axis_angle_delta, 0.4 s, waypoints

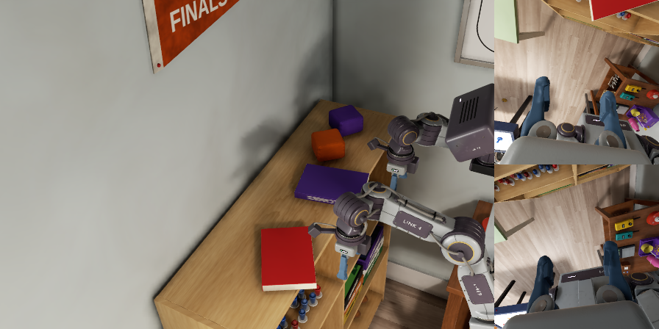R 368 -30 198, 0 0 -100, 0 -100 0, 72. L 385 264 178, 0 0 -100, 0 -100 0, 72. Base. Camera 85 1056 1189, 45 -63 -63, -85 -51 -10

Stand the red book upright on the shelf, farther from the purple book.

right position: -0.1 0.0 0.0
left position: -0.1 0.0 0.0
base: 1.5 0.8 0.0
